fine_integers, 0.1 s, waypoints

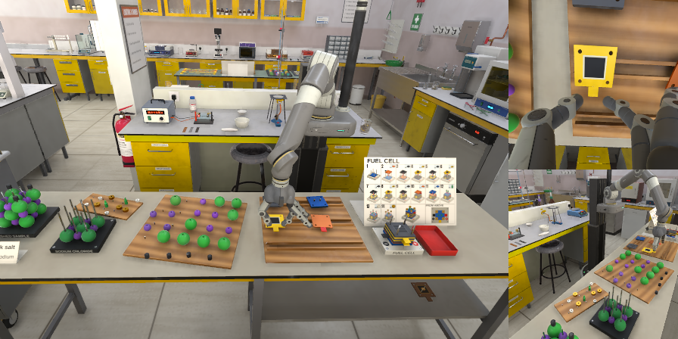R 639 -259 66, 0 0 -100, -2 100 0, 35, tips 0 -30 176, 30 122 160, 0 28 178, -30 120 161. Base. Camera 1484 -381 775, -87 3 -49, 1 100 3
63926,-25857,6579,-377,31405,-6,3459,0,-3022,17606,3034,12161,15977,0,2766,17823,-3034,12050,16082,0,0,0

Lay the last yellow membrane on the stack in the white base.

63854,-25768,4283,-226,31425,44,3445,0,-3046,17564,3034,12555,15668,0,2804,17833,-3034,12427,15786,-39,0,-8
